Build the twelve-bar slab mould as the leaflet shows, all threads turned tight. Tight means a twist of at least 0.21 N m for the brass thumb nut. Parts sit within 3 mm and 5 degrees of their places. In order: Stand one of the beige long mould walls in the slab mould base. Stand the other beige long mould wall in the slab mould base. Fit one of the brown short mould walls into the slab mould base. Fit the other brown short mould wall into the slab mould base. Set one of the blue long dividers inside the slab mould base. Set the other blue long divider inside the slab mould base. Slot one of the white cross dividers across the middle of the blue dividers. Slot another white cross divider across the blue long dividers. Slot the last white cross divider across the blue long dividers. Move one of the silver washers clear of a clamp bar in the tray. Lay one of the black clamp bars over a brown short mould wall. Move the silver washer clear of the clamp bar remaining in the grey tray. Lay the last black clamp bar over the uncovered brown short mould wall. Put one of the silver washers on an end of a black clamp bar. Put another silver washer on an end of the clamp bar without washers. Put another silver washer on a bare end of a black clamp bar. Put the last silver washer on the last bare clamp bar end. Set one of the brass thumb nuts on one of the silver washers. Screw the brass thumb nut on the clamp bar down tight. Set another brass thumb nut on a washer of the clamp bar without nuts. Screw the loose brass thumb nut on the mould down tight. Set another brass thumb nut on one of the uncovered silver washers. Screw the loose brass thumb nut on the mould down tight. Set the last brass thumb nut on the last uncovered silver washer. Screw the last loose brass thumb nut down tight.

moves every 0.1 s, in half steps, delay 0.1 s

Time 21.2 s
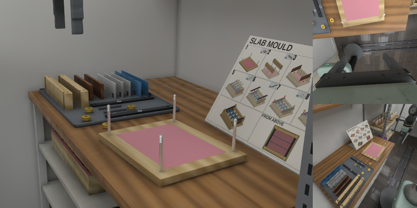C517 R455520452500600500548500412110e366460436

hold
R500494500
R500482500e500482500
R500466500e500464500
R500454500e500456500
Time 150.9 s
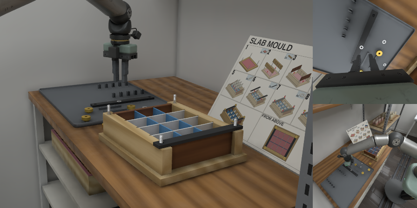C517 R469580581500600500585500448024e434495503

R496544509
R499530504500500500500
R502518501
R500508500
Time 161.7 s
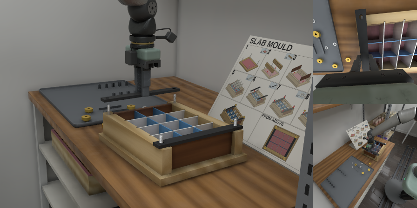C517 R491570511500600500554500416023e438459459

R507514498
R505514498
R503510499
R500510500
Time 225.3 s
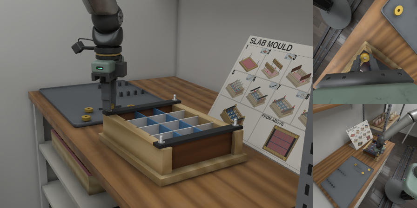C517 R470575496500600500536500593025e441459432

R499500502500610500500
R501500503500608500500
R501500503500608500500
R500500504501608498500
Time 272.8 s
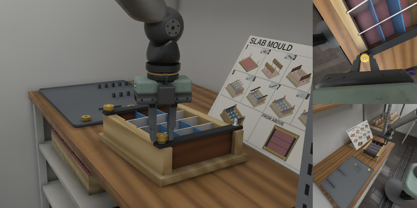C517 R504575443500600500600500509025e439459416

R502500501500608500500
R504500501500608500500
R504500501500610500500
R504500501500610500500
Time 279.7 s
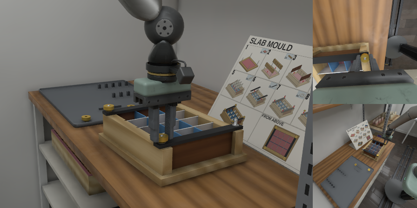C517 R504575443500600500410500456025e437455443

R502500501500610500500
R502500501500608500500
R502498501500584500500
R502498501500544500500
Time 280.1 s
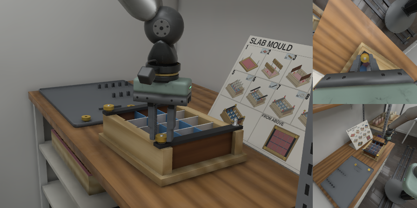C517 R504575443500600500410500545025e436457453

R502498501498532499500
R502498501499550497500e498502512
R502498501501560498500
R502498501500556500500
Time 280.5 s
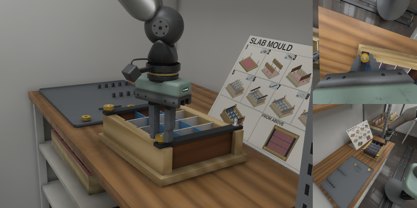C517 R504575443500600500426500568026e436457455

R500500500500546500500
R500500500500536500500
R498500499500526500500
R500500500500518500500
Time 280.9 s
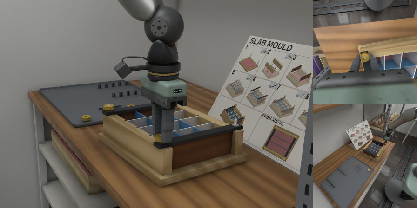C517 R504575443500600500457500590027e436458458

R500500500500512500500
hold
hold
R500500500500500500510
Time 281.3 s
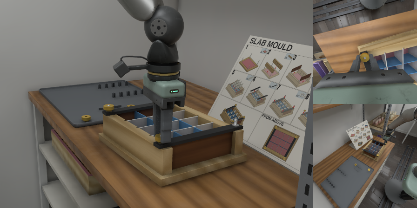C517 R504575443500600500463500593027e436458459

R500500500500500500507
hold
hold
R500498500
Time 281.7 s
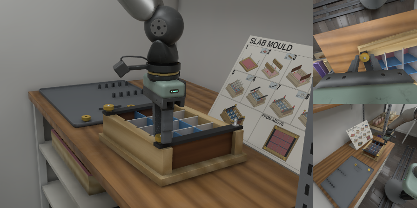C517 R504575443500600500463500593034e436458459

R500484500
R496466505500494500500
R483458528500466500503
R467462554500438500500
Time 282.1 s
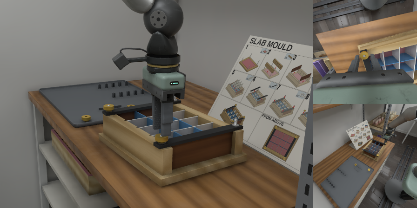C517 R502569446501600500453500588037e432455459

R457474569500422500500
R454488575499416502500
R456496577497414501500
R454500577500412500500
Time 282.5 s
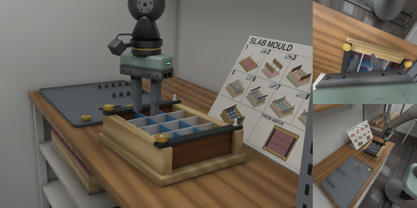C517 R493565462500600499410501544037e423449459

R454500577502412501500
R455500573500414500500
R454500575500414500500
R454500577500412500500
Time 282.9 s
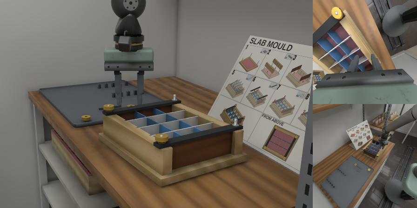C517 R482565479501600500403501477037e417446459

R454500577499414502500
R454500577499414502500
R454500575500414500500
R454500575502414501500e499498504
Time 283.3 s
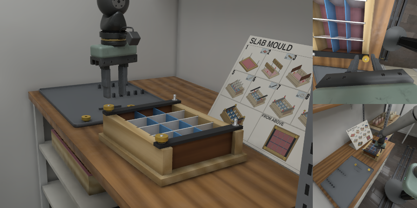C517 R472565495501600500438500421037e414445461

R454500577502414501500e502502505
R456500575500412500500
R454500577500412500500
R454502577500414500500
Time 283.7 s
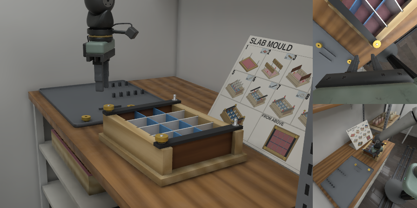C517 R461565512501600500501500400037e414446464

R454508575500414500500
R454516575500414500500
R459536568499422502500
R466554560500434500500
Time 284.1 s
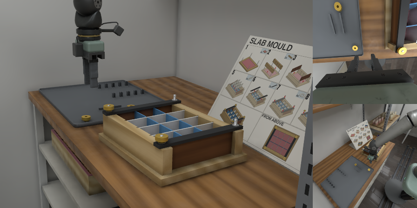C517 R451569529500600500562500421037e418450471

R475566542500452500500
R482568525502470501500
R491560514502484501500
R496548505500494500500
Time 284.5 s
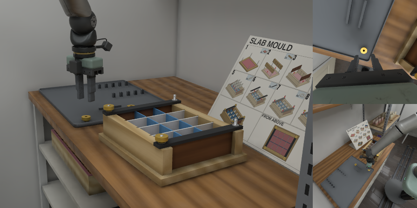C517 R447584535500600500580500440037e423458479

R499532502
R502520501
hold
R500502500
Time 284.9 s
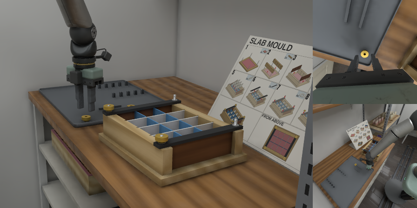C517 R447589536500600500581500441037e425461482

hold
hold
R498512499
R498524499
R500528500
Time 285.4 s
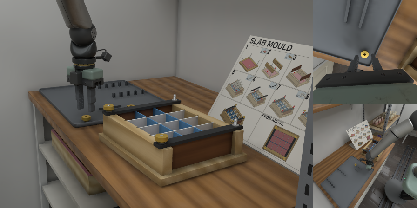C517 R447590536500600500580500441037e425461482

R502528501
R500524500
R501518498
hold
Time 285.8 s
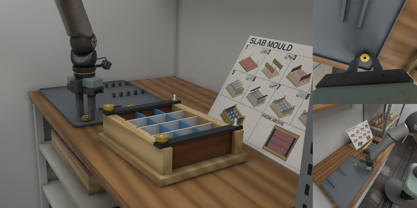C517 R447596536500600500580500441037e427465485

R500502500
R499500502500498500463
hold
R500500500
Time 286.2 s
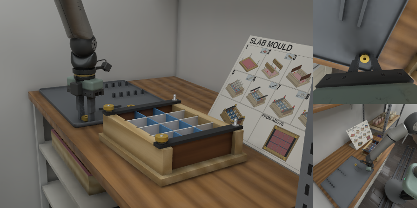C517 R447597536500600500581500441027e427466486

hold
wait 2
R500484500
R501464498
R503438497
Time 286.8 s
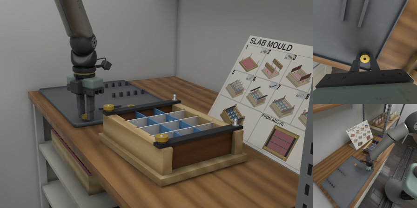C517 R447594536500600500581500441027e427465485

R507420494500496500500
R514412490500490500500
R528414483500482500500
R547424471500472500500
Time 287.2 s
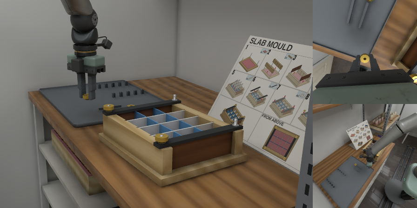C517 R451575533501600500585500448027e422454473

R562438460499462502500e518484441
R576458452499454502500e531496446
R584478448500450500500e536506451
R587492445501448498500
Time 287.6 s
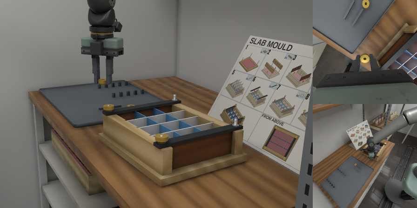C517 R465565524500600500597500474027e426452464

R588498444500446500500
R588500444500446500500
R588500444500446500500
R588500444501446498500
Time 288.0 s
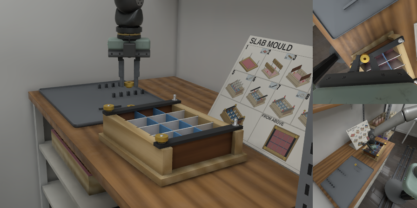C517 R487564511500600500598500520027e438457452

R588502444501446498500
R588500444498444499500
R590500444498444499500
R587500445501446498500
